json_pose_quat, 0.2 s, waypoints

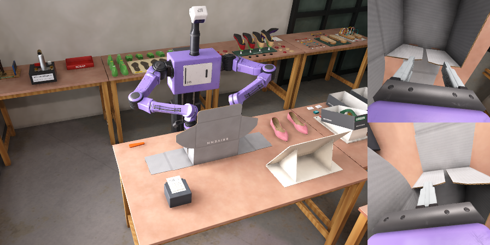R 509 -165 135, 18 1 -98, -98 -6 -18, 0. L 438 135 140, -1 0 -100, -100 -4 1, 71. Base. Camera 1868 -647 1255, -79 25 -56, 30 95 1
{"right": {"position": [0.509, -0.165, 0.135], "rotation": [0.065, -0.724, 0.684, -0.063], "gripper": 0.000}, "left": {"position": [0.438, 0.135, 0.140], "rotation": [0.002, 0.722, -0.692, -0.005], "gripper": 0.071}, "base": [0.000, 0.000, 0.000]}

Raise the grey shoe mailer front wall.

{"right": {"position": [0.512, -0.166, 0.124], "rotation": [0.061, -0.724, 0.684, -0.060]}, "left": {"position": [0.455, 0.135, 0.127], "rotation": [-0.002, 0.722, -0.691, -0.001]}}
